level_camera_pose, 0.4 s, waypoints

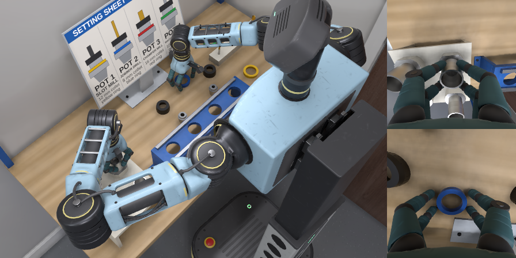R -37 1286 996, 0 100 0, -58 0 -82, 59, tips 19 -38 131, 19 38 131, -19 38 131, -19 -38 131. L -228 1147 581, 0 100 0, 76 0 65, 16, tips 20 16 129, 19 -16 130, -19 -13 129, -19 14 129. Base. Camera 1301, 0 86 52, 100 0 0
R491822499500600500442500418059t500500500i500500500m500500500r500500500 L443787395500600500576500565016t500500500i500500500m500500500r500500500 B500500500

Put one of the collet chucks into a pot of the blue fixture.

L443783395500600500575500566002t498474486i500540473m500535477r500464476
